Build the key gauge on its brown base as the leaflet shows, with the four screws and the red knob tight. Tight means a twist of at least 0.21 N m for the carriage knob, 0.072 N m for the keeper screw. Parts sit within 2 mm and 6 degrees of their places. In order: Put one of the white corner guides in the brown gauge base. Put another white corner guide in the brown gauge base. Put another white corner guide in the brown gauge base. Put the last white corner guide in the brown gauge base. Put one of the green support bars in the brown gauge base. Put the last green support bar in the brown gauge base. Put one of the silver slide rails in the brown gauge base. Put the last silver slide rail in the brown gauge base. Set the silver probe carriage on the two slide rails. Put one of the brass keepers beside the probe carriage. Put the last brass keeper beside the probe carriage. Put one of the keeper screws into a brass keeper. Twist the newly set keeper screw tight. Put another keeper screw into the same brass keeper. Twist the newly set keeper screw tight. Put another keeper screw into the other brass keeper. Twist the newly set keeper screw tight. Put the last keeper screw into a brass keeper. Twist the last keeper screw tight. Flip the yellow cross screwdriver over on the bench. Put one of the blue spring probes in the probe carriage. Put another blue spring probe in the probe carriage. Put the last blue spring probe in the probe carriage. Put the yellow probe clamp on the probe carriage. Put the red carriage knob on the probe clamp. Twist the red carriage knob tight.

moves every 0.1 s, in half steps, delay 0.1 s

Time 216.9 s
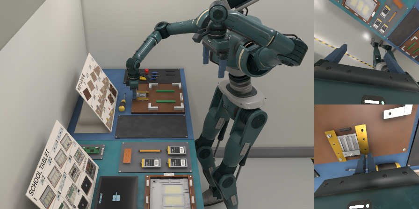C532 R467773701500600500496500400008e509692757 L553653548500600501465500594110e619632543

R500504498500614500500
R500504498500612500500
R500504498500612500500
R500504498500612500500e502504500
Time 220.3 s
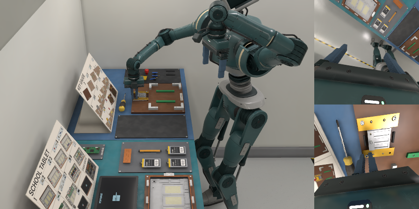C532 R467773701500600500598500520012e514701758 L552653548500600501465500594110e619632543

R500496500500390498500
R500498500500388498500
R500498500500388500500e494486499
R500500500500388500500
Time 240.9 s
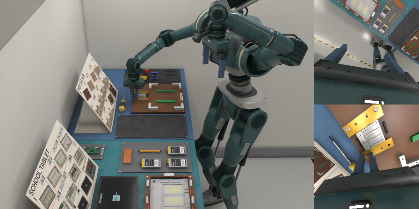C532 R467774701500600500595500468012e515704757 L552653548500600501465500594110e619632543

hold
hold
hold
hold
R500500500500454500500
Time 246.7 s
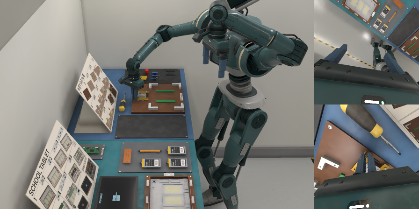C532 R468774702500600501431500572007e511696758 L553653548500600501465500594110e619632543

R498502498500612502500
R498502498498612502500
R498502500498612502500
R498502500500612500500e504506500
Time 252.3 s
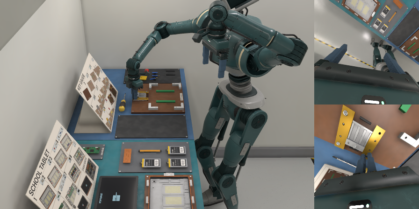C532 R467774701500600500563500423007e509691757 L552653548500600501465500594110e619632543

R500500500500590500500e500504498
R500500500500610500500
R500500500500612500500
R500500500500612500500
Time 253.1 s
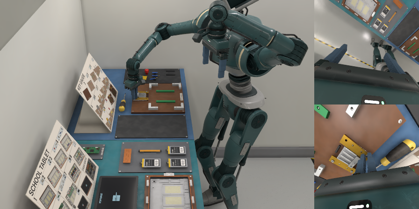C532 R467774702500600500431500427007e510693757 L552653548500600501465500594110e619631543

R500500498500610500500e502504500
R500500498500612502500
R500500498500612502500
R500500498500612500500
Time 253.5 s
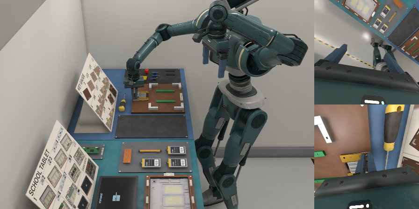C532 R468774702500600500400500500007e511695758 L552653548500600501465500594110e619631543

R498500498500612500500
R498500498500610500500e502506500
R498500498500612502500
R498500498500612502500
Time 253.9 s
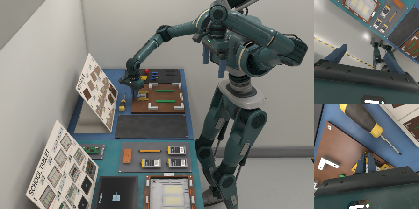C532 R468774702500600501432500573007e511697757 L553653548500600501465500594110e619632543

R498500498498610502500
R498500498498612502500e504506500
R498502500500614502500
R498502500500610500500
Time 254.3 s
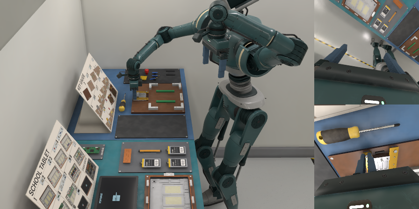C532 R468774701500600500507500600007e513699758 L552653548500600501465500594110e619632543

R500502500500604500512
R500502500500568500500
hold
R500500500500504500500
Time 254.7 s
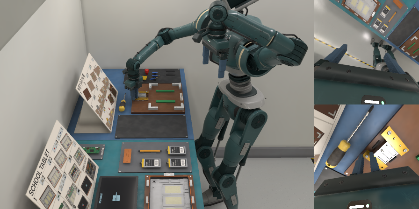C532 R467774701500600500562500579019e513701757 L552653548500600501465500594110e619632543

hold
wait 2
R500488500
R500472502
R497452512
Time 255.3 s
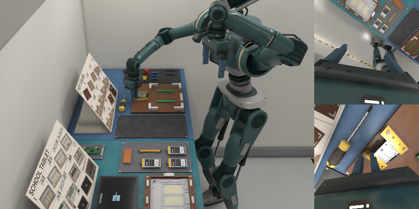C532 R467772701500600500562500579019e513701757 L552653548500600501465500594110e619632543

R496442528500502500500e503466528
R493458560500508500500
R490484587500512500500
R489496603500512500500
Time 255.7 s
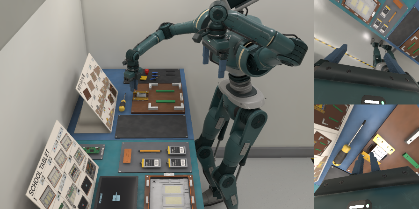C532 R466763710500600500565500576019e515695763 L552653548500600501465499594110e619632543

R486500607500512500500
R486500607500512500500
R486500607500514500500
R487500605500514500500
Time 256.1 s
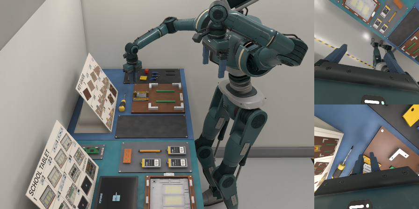C532 R464763733500600500571500570019e522690774 L552653548500600501465499594110e619632543

R489500605500512500500
R487500605500512500500
R486500607500512500500
R487500605502512500500
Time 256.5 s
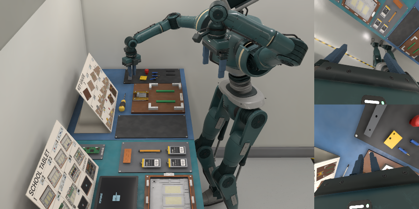C532 R461763755500600500578500563019e528685779 L552653548500600501465499594110e619632543

R488500607502514500500
R489500605500514500500
R487500605500512500500
R487502601500512500500e487504491
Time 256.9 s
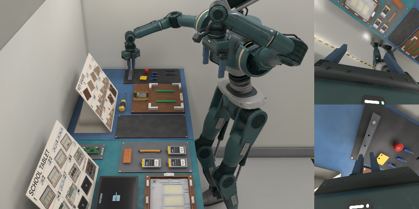C532 R458763778500600500583501555019e530684781 L552653548500600501465499594110e619632543

R487504597502512500500
R491516574502508500500
R496530544
R498528518502502500500
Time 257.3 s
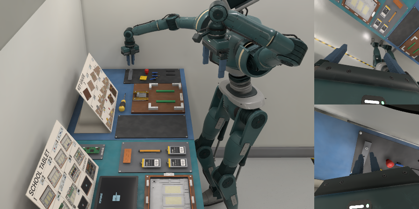C532 R456765796500600500587500549019e526686778 L552653548500600501465500594110e619632543

R500518504
R500510500
R500504500500500500500
hold
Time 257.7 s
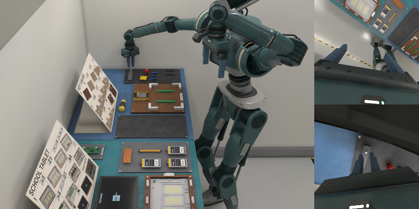C532 R456769797500600500587500549019e524689775 L552653548500600501465500594110e619632543

hold
hold
R498510500
R498520500
R498526498
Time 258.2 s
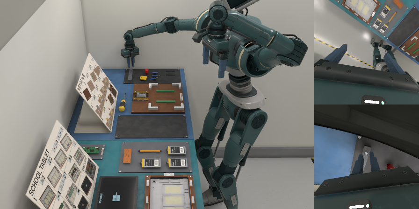C532 R456770797500600500587500549019e523690775 L552653548500600501465500594110e619632543

R500526500
R500520498
R500510500
hold
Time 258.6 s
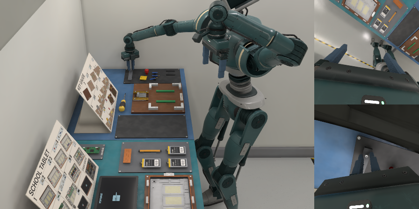C532 R456775797500600500587500549019e522693772 L552653548500600501465500594110e619632543

hold
R500500500500500500481
hold
hold
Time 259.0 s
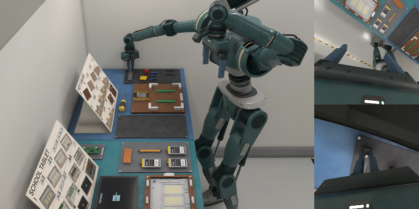C532 R456775797500600500587500549011e521693772 L552653548500600501465500594110e619632543

hold
hold
hold
R500488500
R500472500
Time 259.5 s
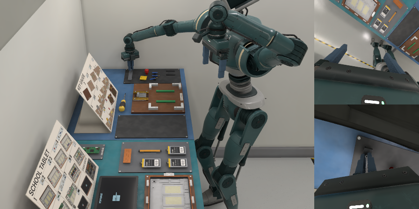C532 R456775797500600500587500549008e521693772 L552653548500600501465500594110e619632543

R500450500
R500436496500496500500
R504442482500474500500
R509460465498450500500
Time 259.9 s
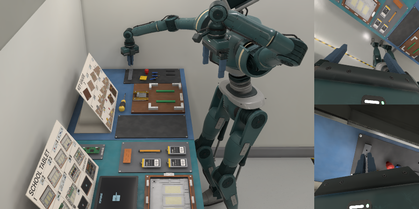C532 R456764796500600501586500551008e525688777 L552653548500600501465500594110e619632543

R514480451498426500500
R519492443498410498500
R522500438500400498500
R520500434500398500500
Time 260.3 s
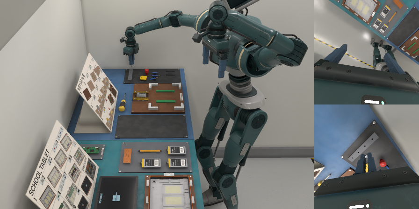C532 R459760785500600500544500590008e530683782 L552653548500600501465500594110e619632543

R520500434498398500500
R520500434498400498500e504486504
R522502434500400498500
R520500434500400500500
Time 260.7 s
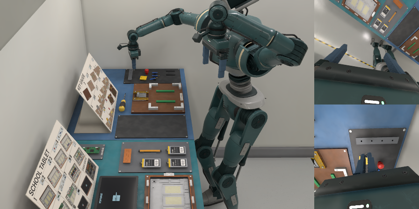C532 R464760771500600500471500596008e533680784 L552653548500600501465500594110e619632543

R522500436498400500500
R520498434498398500500
R520500435500400498500
R520500434500398498500
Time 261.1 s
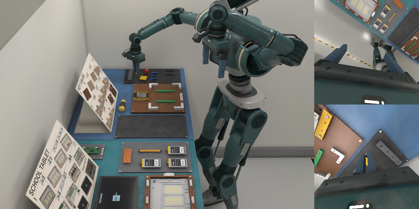C532 R468760757500600500414500551008e533679784 L552653548500600501465500594110e619632543

R520500434500400500500
R522500434498400500500
R522502434498400500500
R520500434500398500500
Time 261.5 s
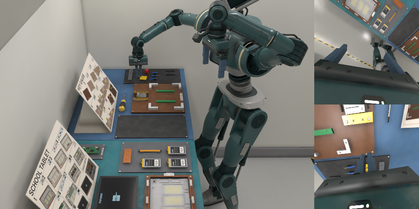C532 R472760743500600500402500480008e532681783 L552653548500600501465500594110e619632543

R520500435500398500500
R520500434500398498500
R520500435500402500500e478510482
R520500434500400500500
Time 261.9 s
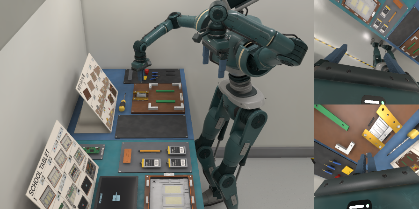C532 R477760729500600500442500418008e529684780 L552653548500600501465500594110e619632543

R520500434498398500500
R522500434498398498500
R522500436500400500500
R522500436500400500500
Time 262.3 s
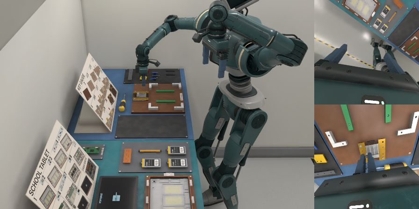C532 R481760715500600500513500401008e524687776 L552653548500600501465500594110e619632543

R517504441500404500500
R514512451500412500500
R511528467498444500500
R506540482
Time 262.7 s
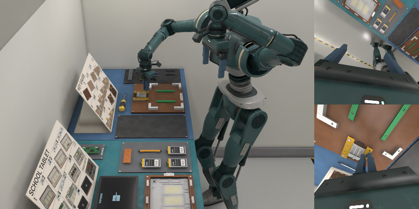C532 R485762704500600500571500430008e519691769 L552653548500600501465500594110e619632543

R505536492500498500500
R502522496
R500510500
hold
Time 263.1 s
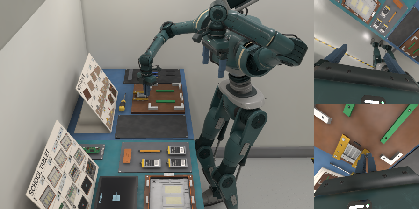C532 R485768702500600500574500432008e518695767 L552653548500600501465500594110e619632543

hold
R500500500
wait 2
Re494488499
Re486474497
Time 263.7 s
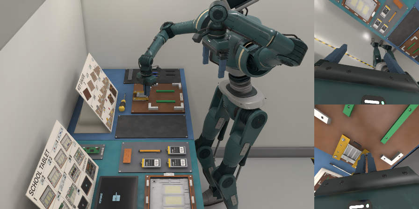C532 R485769702500600500574500432008e518695767 L552653548500600501465500594110e619632543

R498500500e482464496
Re482464494
Re482462494
R500500500500498500500e483464492
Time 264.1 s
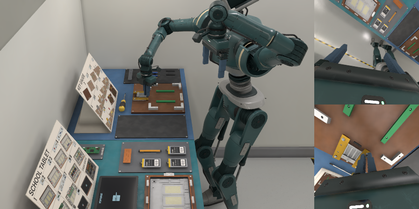C532 R485769702500600500573500432008e515689766 L552653548500600501465500594110e619632543

Re483464490
Re485464491
Re485464489
Re483464484
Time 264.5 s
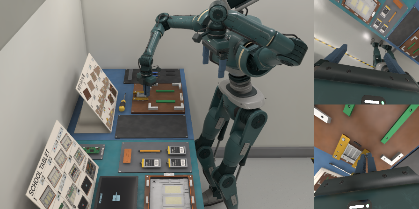C532 R485769702500600500574500433008e511681764 L552653548500600501465500594110e619632543

Re483460484
Re483458482
R500498500e484462478
Re489476485
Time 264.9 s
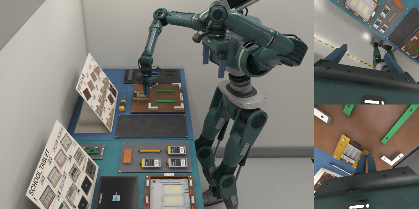C532 R485769702500600500574500433008e507673761 L552653548500600501465500594110e619632543

hold
hold
hold
hold
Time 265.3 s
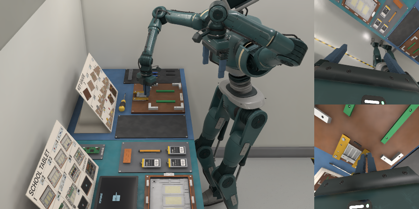C532 R485769702500600500574500433008e506670759 L552653548500600501465500594110e619632543

R498502498
R494506495e500510500
R494508495e502516502
R496508498e502514502
R498508500
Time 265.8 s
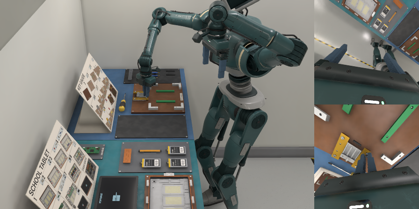C532 R485770701500600500574500433008e506672759 L552653548500600501465500594110e619632543

R500508500
hold
hold
hold
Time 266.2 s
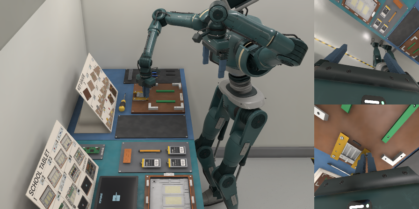C532 R484771701500600500574500433008e506673758 L552653548500600501465500594110e619632543

R500504500
R502506500
R502508500
R502510500
R502510500
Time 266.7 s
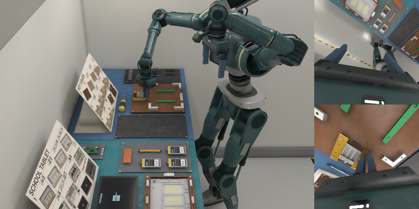C532 R485772701500600500574500433008e506673758 L552653548500600501465500594110e619632543

R500508500500508500500
R500504498500544500500
R502500498500584500500
R502500498498606500500e504508504
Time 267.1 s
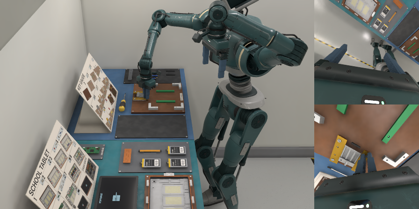C532 R485773701500600500565500424008e506675758 L552653548500600501465500594110e619632543

R502500498498610500500
R502500498500608500500
R502500498500610500500e502506502
R502500498498610500500
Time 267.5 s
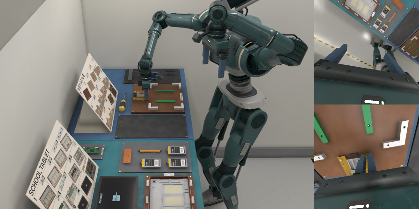C532 R484773701500600500493500400008e507677759 L552653548500600501465500594110e619632543

R502500498498612500500
R502500498498610500500
R502500496500608500500e500508498
R500500496500608500500
